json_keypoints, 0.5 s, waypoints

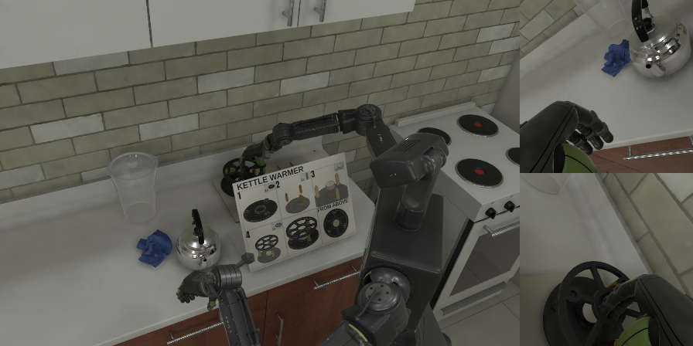R 556 -405 95, -1 -1 -100, 100 -9 -1, 52, tips 15 7 125, 23 73 125, 6 74 126, -10 43 56, -22 42 51. L 491 210 131, -1 0 -100, -92 40 1, 42, tips 15 -18 124, 21 -75 126, 4 -76 125, -13 -76 122, -28 -78 109. Base. Camera 154 904 1206, 21 -75 -63, -95 -31 5
{"right": {"points": [557.3, -403.8, 215.5, 520.5, -402.2, 95.7, 592.3, -408.5, 95.3], "thumb": [15.1, 6.5, 124.7], "index": [22.7, 73.1, 125.5], "middle": [6.4, 74.1, 125.6], "ring": [-9.9, 43.3, 55.6], "little": [-21.8, 41.9, 50.7]}, "left": {"points": [492.3, 210.2, 250.8, 462.7, 223.0, 131.0, 519.8, 197.9, 130.5], "thumb": [15.1, -18.1, 124.1], "index": [21.2, -75.4, 125.7], "middle": [3.9, -75.6, 125.1], "ring": [-12.7, -75.7, 121.9], "little": [-27.6, -78.0, 109.0]}, "base": [0.0, 0.0, 0.000]}

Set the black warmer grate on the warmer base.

{"right": {"points": [560.6, -405.4, 211.8, 537.3, -402.2, 90.7, 594.0, -408.2, 93.1], "thumb": [16.4, 38.3, 120.7], "index": [22.0, 56.7, 121.8], "middle": [5.4, 57.1, 119.9], "ring": [-10.0, 43.6, 55.5], "little": [-21.0, 41.1, 51.4]}, "left": {"points": [492.3, 210.4, 250.6, 462.7, 223.3, 130.9, 519.9, 198.1, 130.4], "thumb": [15.3, -17.9, 124.1], "index": [21.2, -75.5, 125.7], "little": [-27.5, -77.4, 108.9]}}
